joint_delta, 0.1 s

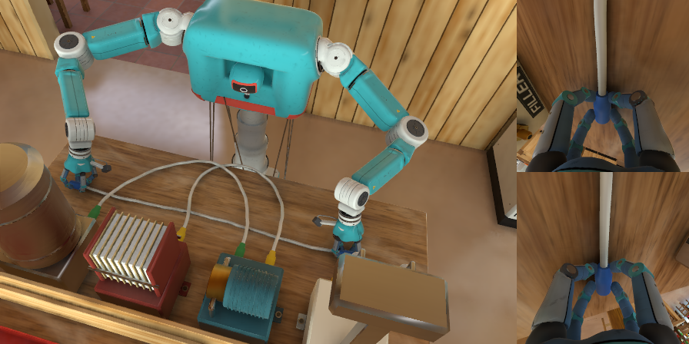R joints 60 70 -68 93 66 -70 87, 534 -424 19, 28 -18 -94, 66 -68 32, 29, tips 0 -18 124, 21 0 124, 0 25 123, -23 0 124. L joints 43 62 -41 94 54 -83 81, 531 431 17, 29 18 -94, -63 -70 -33, 26, tips 0 17 122, 19 0 122, 0 -23 123, -21 0 122. Torso joints 440. Base. Camera 1088 268 1011, -61 -13 -78, -26 96 5

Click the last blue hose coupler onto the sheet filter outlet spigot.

R499499499498499501500481t500528477i458500463m500457465r542500465 L499499499498499502500483t500465467i454500448m500549446r547500446
